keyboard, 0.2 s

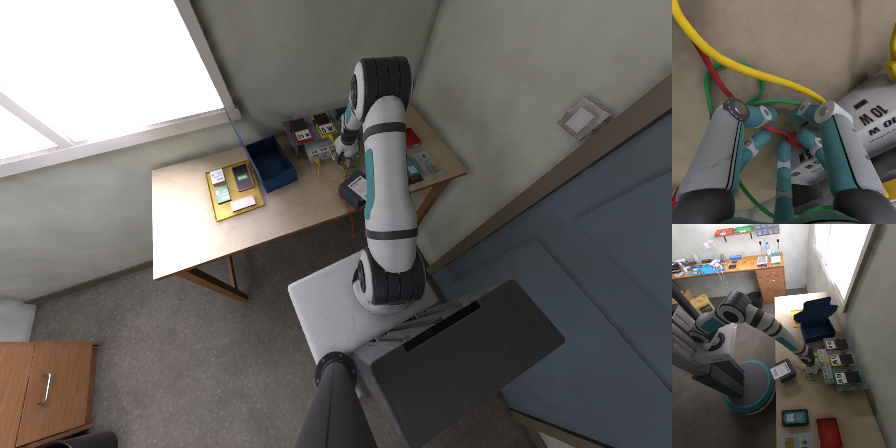R 41 788 766, -5 96 29, -17 -29 94, 36, tips 0 -27 145, 23 -8 144, 15 20 145, -15 21 145, -24 -8 145. Base. Camera 1666, 0 89 46, 100 0 0

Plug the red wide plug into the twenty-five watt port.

> a1 f1 w2 q1 x20 thumb 0 1 0 middle -1 -1 0
